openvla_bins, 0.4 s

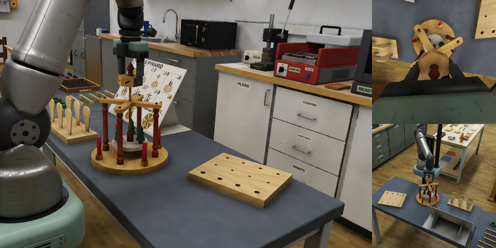R -175 -141 1104, -5 95 32, 79 23 -56, 68. Base. Camera 494, 5 -95 -31

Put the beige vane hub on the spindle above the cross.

127 134 130 126 129 125 133 128 128 128
